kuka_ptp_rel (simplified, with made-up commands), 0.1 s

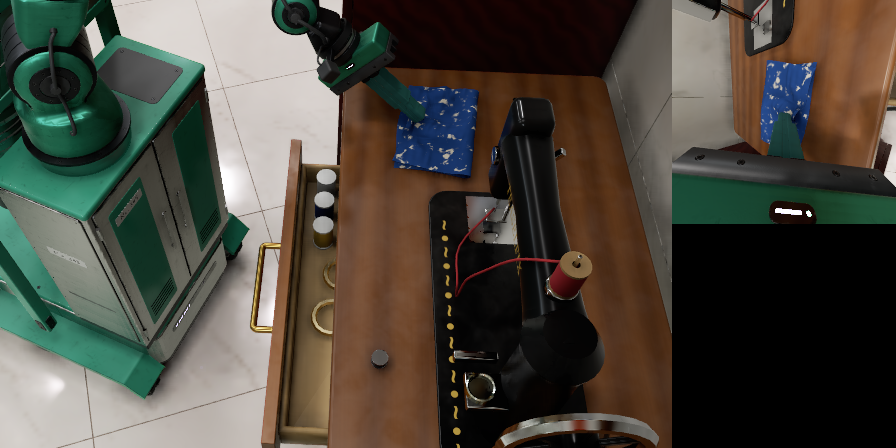R joints -44 17 -13 138 12 -20 110, 789 171 860, 73 16 -67, -65 -14 -74, 0. Camera 968 -622 1697, -21 52 -83, 92 40 2

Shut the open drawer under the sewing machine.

PTP_REL {A1 0.06, A2 0.56, A3 0.04, A4 0.14, A5 -0.01, A6 -0.66, A7 0.23}
